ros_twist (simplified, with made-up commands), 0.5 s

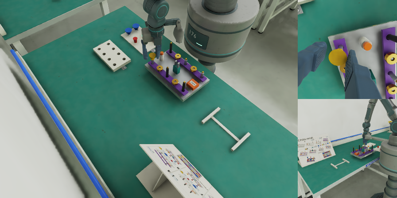R 428 -8 936, 1 0 -100, -88 48 -1, 40. Base. Camera 872 548 1652, -31 -45 -84, -79 61 -3

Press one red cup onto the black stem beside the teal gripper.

twist: {linear: {x: 0.000, y: 0.001, z: 0.022}, angular: {x: 0.00, y: 0.00, z: 0.00}}
gripper: {position: 0.040}
cmd_vel: {linear: {x: 0.000, y: 0.000}, angular: {z: 0.000}}
